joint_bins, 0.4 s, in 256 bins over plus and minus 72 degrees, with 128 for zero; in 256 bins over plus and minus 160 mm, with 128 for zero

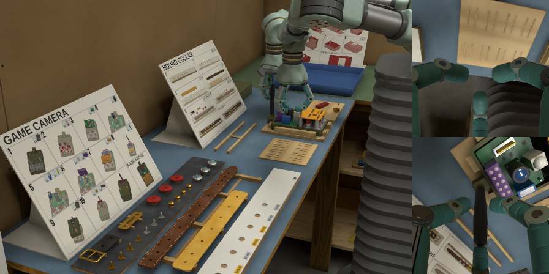R joints 100 7 -115 78 -98 82 105, 541 -6 119, 0 0 -100, -46 89 0, 25, tips 0 -21 147, 18 10 147, -18 10 147. L joints 116 44 -127 121 -104 77 -3, 420 226 152, -1 -1 -100, 64 -77 0, 29, tips 0 23 133, 20 -11 133, -19 -11 133. Torso joints 421. Base. Camera 70 1642 663, 37 -85 -38, -92 -40 0

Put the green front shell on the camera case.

129 127 126 128 131 126 41 46 128 128 128 128 128 128 128 128 128 128 128 128 128 128 128 128 53 128 128 128 128 128 128 128 128 128 128 128 128 128
